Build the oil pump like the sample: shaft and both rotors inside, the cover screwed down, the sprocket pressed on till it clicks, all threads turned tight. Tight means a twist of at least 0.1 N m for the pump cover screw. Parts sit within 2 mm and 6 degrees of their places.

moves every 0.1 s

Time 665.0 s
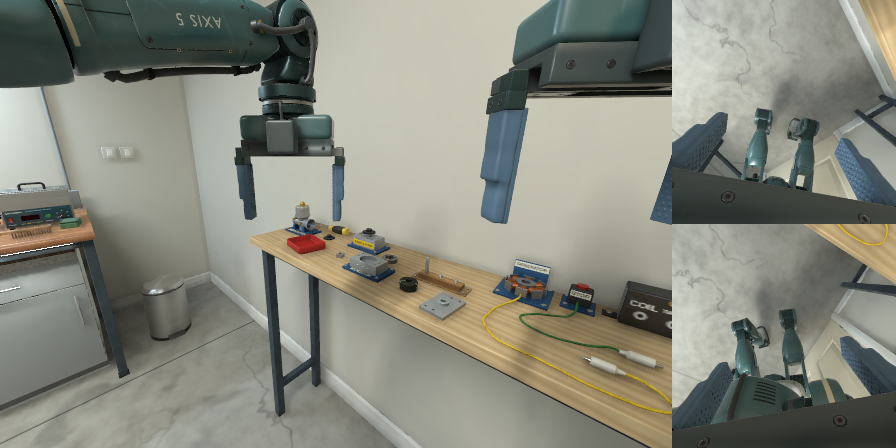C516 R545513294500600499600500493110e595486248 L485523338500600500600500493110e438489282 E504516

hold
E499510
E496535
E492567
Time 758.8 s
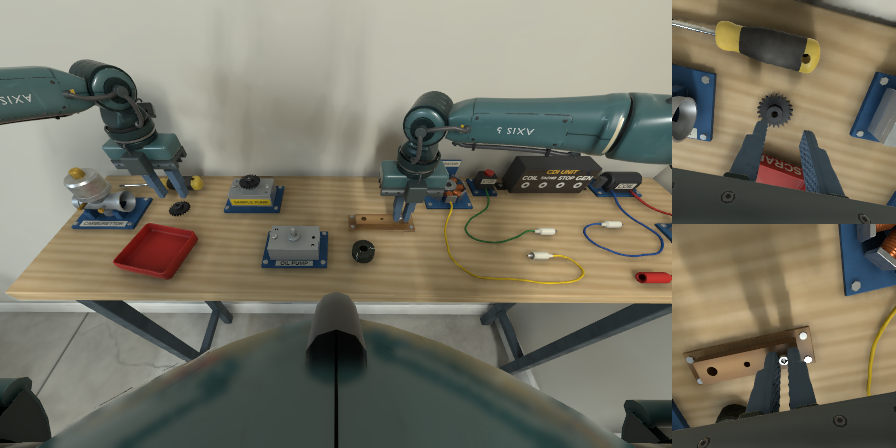C550 R535604341501600499600499499010e596533302 L414596351500600499600500499034e384523285 E500550

R496475499
R482472493
R467478487e480485509
R457485484
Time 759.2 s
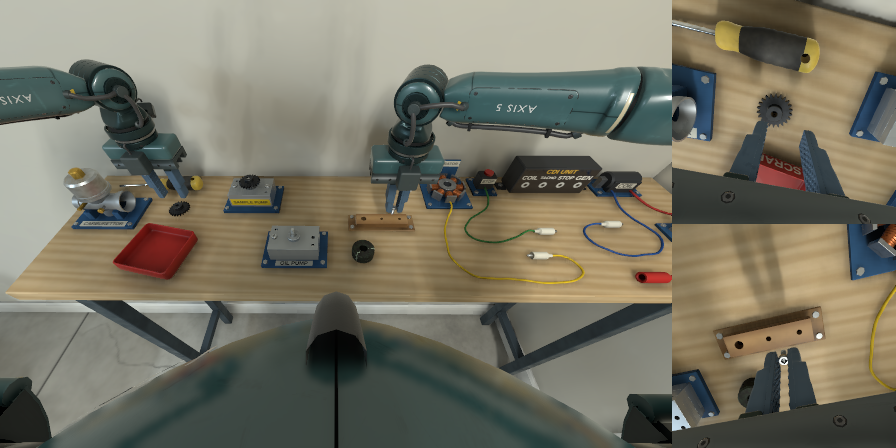C550 R528594338501600499600499499010e592528304 L414596351500600499600500499034e384523285 E500550

R454492482
R453496481500500500500
R454498482
R453498482
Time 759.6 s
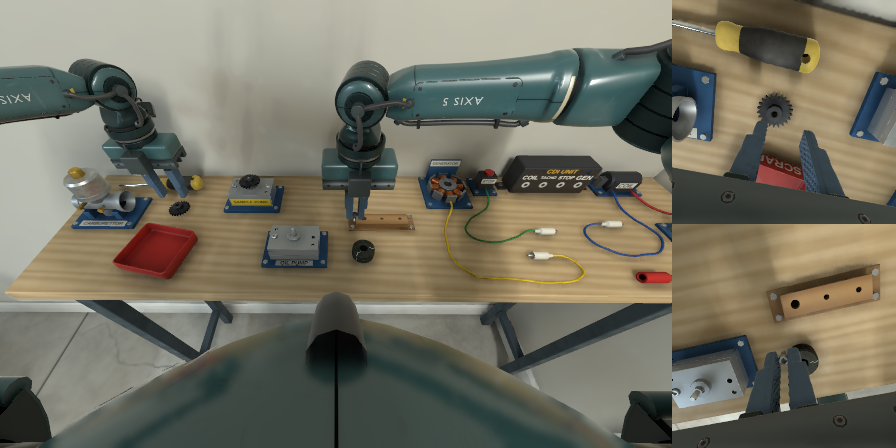C550 R508591331502600500600498499010e577526309 L414595351500600499600500499034e384523285 E500550

R455499483
R465502486
R476504491
R487503496
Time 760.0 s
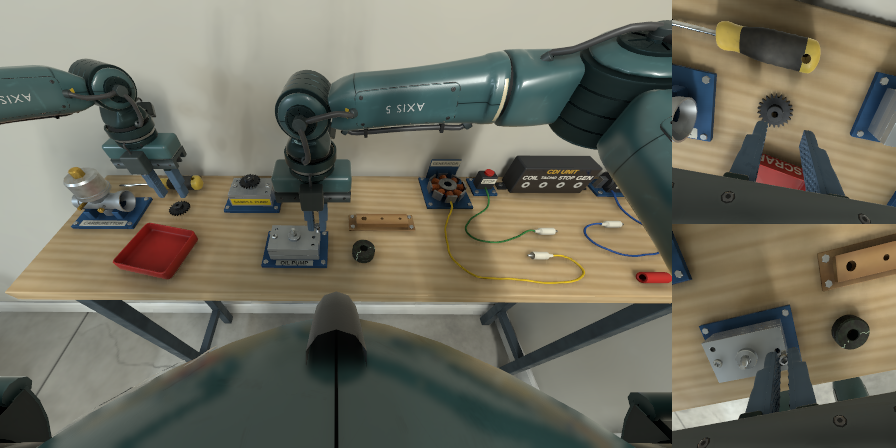C550 R492592325502600500600498499010e564526312 L414595351500600499600500499034e384523285 E500550

R495502498
hold
hold
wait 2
R501501500
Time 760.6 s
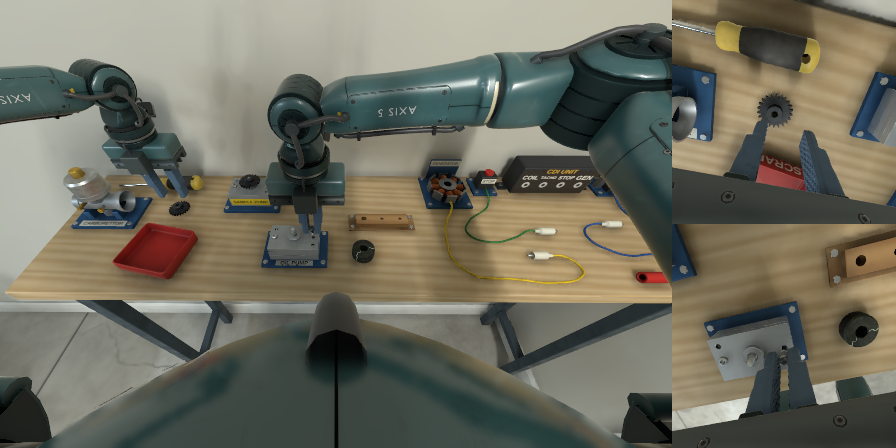C550 R491592324501600500600499499010e563527312 L414595351500600499600500499034e384523285 E500550

R501503500
R500504500
R500505500
R500506500
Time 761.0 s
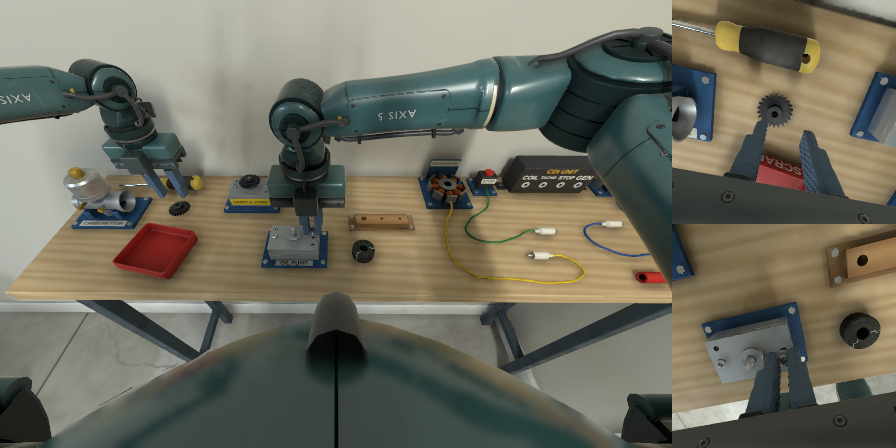C550 R491594324502600500600498499010e563528312 L414595351500600499600500499034e384523285 E500550

R500506500
R500506500
R500506500
R500505500
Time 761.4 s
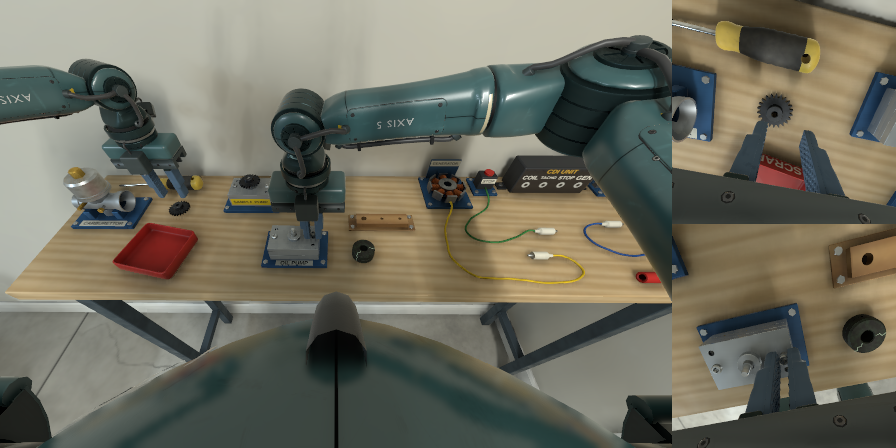C550 R491596324502600500600498499010e563529312 L414595351500600499600500499034e384523285 E500550

R500503500
R500501500
hold
hold
R500501500500523500500
